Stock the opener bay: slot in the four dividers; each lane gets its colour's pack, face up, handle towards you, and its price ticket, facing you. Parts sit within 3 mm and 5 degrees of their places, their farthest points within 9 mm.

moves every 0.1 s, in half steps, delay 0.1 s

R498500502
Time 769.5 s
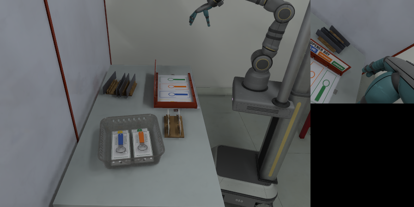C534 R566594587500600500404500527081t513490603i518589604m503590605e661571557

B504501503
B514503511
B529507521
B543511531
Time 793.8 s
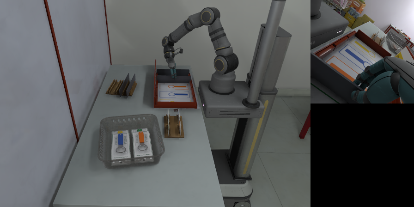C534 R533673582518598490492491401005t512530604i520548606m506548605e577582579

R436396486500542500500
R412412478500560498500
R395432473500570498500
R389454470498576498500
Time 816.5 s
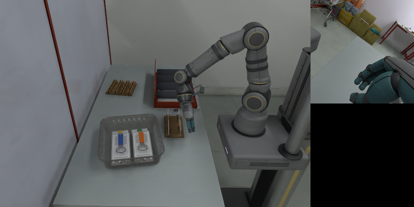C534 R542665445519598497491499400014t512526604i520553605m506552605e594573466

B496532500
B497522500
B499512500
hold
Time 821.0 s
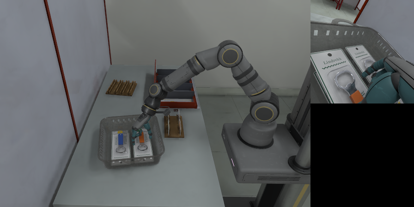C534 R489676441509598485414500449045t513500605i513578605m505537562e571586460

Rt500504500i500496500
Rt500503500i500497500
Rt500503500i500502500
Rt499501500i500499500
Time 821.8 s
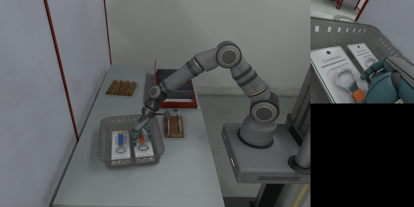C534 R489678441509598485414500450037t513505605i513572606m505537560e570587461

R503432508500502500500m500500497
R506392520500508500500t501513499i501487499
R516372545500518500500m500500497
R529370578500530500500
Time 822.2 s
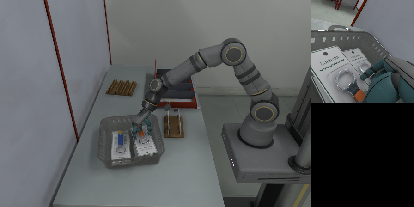C534 R490667442509598484413500451034t513507605i513570606m505537557e574584459

R542392613500542500500
R553422640500552500500m500500498
R561450657500560500500
R563468665500564500500
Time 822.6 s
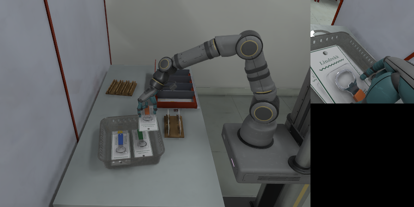C534 R496651459505598483404500472034t513507605i513570606m505537555e586577457

R563476667502566500500m500501498
R563478667502566498500
R563480667502564498500
R563478667502564500500
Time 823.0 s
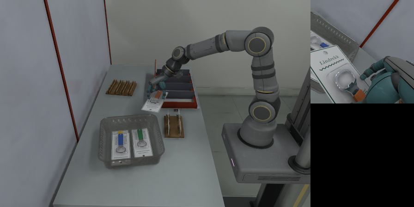C534 R506647485499598483400500507035t513507605i513570606m505538553e595574456

R564480669502564500500
R562478669502566500500
R562480667502566498500
R562478667502566498500
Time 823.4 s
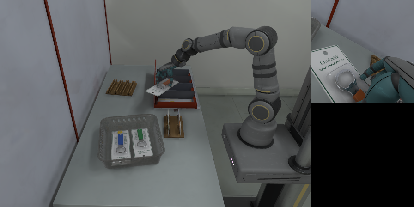C534 R514644508494599484407500537035t513507605i513570606m505538553e597573458

R563482665502564498500
R561484665502564500500
R561496661502562500500
R558510655502562500500
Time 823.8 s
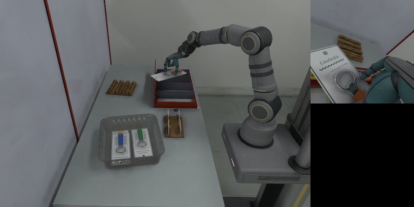C534 R524641534489599487425501566035t513507605i513570606m505538553e595575463

R554530646502558500500
R548554632502552500500
R540578611502544500500
R530602584502534498500
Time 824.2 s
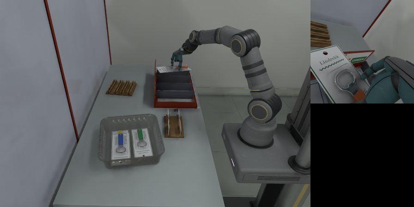C534 R533646560486599492453500588035t513507605i513570606m505538553e589580472

R519606556502522500500
R511600531502512500500
R505574514500506500500
R500544504
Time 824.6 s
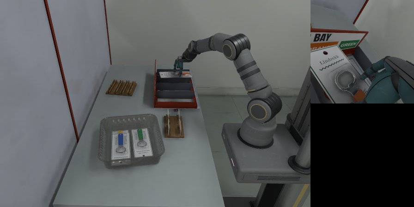C534 R537661569485599494464500593035t513507605i513570606m505538553e584587480

R500518500t502513499i500487498
hold
hold
hold
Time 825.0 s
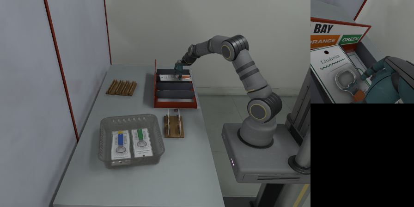C534 R537665570485599494465500594035t514507605i512570605m505538553e583589482

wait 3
R498500498
hold
hold
R494506501501508494500
R488516503503516490500
R486534503503518488500t499513499i501488499
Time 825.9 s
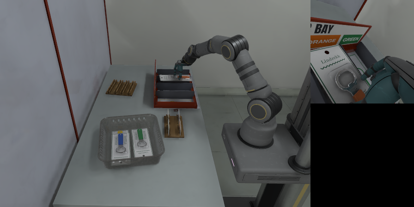C534 R537665569486599494465500594035t514507605i512570605m505538553e582589481

R488550503503514490500
R494560503499508494500
R498562502
R500554502
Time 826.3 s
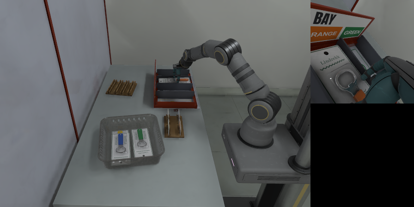C534 R535672570491600496473501596035t513507605i512570605m505538553e576594481

R500544500
R500528500
Rt501510500i501491500
Rt500503500i500497500
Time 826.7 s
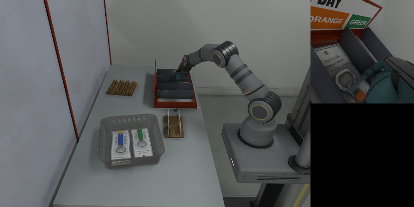C534 R535680570491600496474502597035t513507605i512570605m505538553e575597483

Rt500499500i500501500
Rt500499500i500501500
Rt500498500i500502500
Rt500498500i500502500
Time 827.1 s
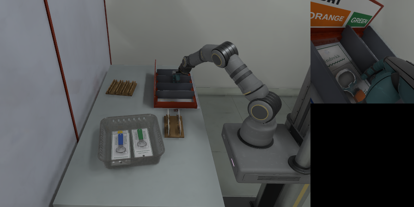C534 R535680570491600496474502597037t513505605i512572605m505538553e575597483

Rt500498500i500502500
R498496498
R498490498
R500482498t500499500i500501500
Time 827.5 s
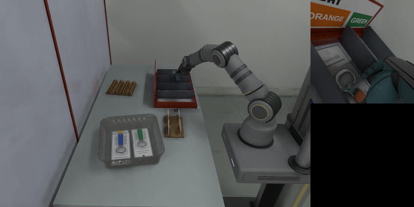C534 R535680570491600496474502597040t513503605i512574605m505538553e575597483

R500478500
R500482500
hold
hold
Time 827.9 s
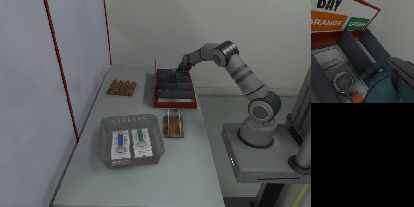C534 R535678570491600496474502596041t513503605i512575605m505538553e575596482

hold
hold
R500480500
R500458500
R500430498
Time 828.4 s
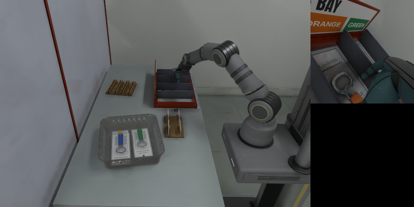C534 R535676570491600496474502597041t513503605i512575605m505538553e575596482

R497412490500496500500t500496500i500505500m500499502
R487396467500486500500i500506500m500500505
R474390436500472502500m500500506
R461404399498456502500m500500505
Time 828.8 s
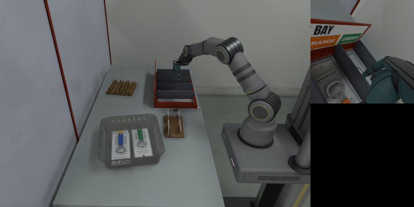C534 R534663568491600496471502596046t512499605i512579605m505537556e577591479

R450424372498444502500m500500505
R442450355498434502500m500499504
R440468347498430502500
R437484341498428502500
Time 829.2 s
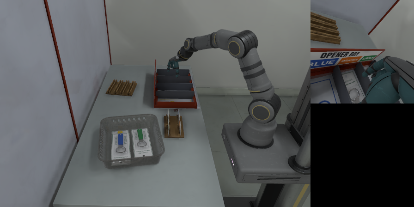C534 R527651549492599493444501583047t513499605i512580605m505537562e585581469

R435492341498428502500
R435500339496428502500
R435500339496428502500
R435502339496428502500
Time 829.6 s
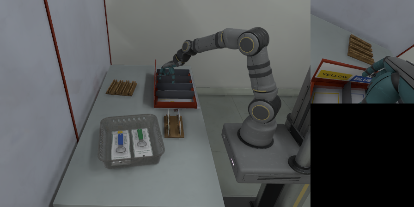C534 R519649527494599490420501560047t513499605i512580605m505536562e592576463

R435502339496428502500
R435502341496428502500
R437504341494428501500
R437504343494428501500
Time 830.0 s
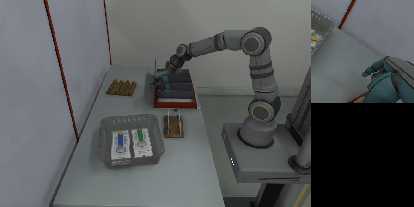C534 R507650499498599487402501520047t513499605i512580605m505536562e593575460

R438508345496430500500
R438514349496432500500
R440522353496434500500
R445536362496438500500
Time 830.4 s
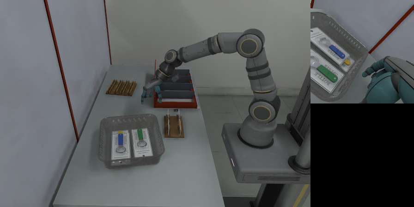C534 R498651475504599485402501483047t513499605i512580605m505536562e589576459

R448552374496444500500
R456572394496452500500
R466588415496462500500
R477588444498476500500
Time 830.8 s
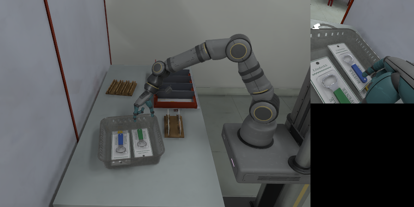C534 R491658457508599485410501456047t513499605i512580605m505536562e579581461

R487576467498486500500
R495550484
hold
R500510500
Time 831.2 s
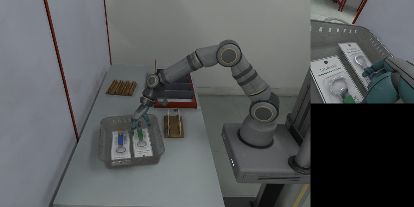C534 R488671450510598485416500446047t513499605i512580605m505536562e572587463

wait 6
R500500502
hold
hold
R500510500
R500520500
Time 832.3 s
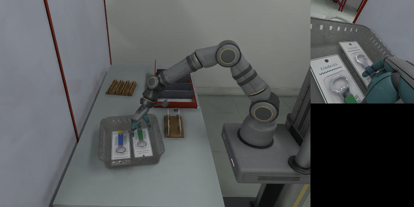C534 R488672450510598485416500446047t513499605i512580605m505536562e571588463

R500528498
R500532498500500502500
R500534498
R500536500t500502500i500497500
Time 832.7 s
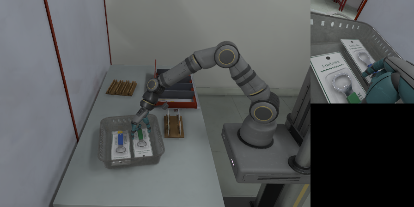C534 R488675449510598485416500446047t513499605i512580605m505536562e570589464

R500528502t500504500i500495500
R500518502t500504500
Rt500504500i500495500
Rt500504500i500495500
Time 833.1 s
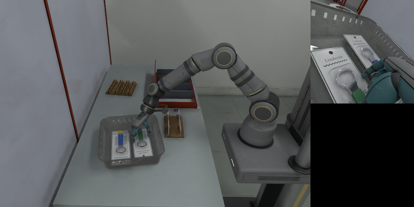C534 R488680449509598485416500446043t513501605i512577605m505536562e569591465

R500500500i500495500
Rt500503500i501500500
Rt500501500i501497500
Rt500507500i501491500m500500499
R500488500t501512500i501486500m500500497
R500470500t501514500i501486500
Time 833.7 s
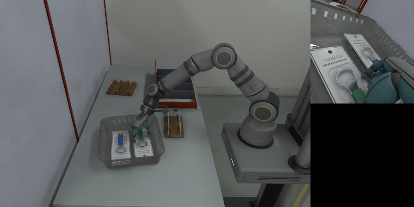C534 R488681449509598485416500446039t513504605i513574605m505536562e568591466

R500436504500502500500t501515499i501486499m500500497
R503400512500504500500t500515499i500487499m500500497
R508368525500508500500
R516354545500516500500m500500497
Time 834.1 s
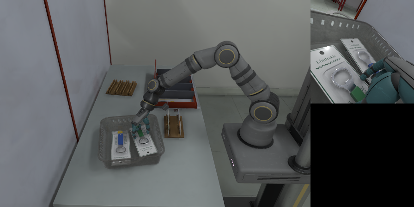C534 R488673450509598485415500447034t513507605i513570606m505536558e571588464

R524358570500524500500
R533372597500534500500
R541398621500542500500t501513499m500500498
R549424638500548500500
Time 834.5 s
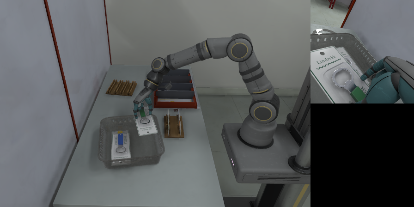C534 R491651459507598484410499457034t512507605i512570606m505536555e581580461

R552450650502552500500
R555472658502554498500m500501499
R555488662502556498500
R557498661500556498500
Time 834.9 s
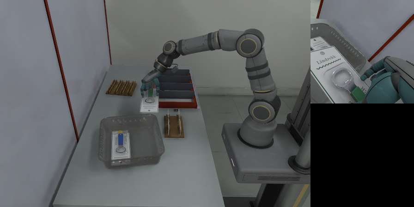C534 R499641481502599483402499482034t512507605i512570606m505537554e589576461

R557502661500558500500
R557502661502558500500
R555504662502558500500
R555504662502556500500
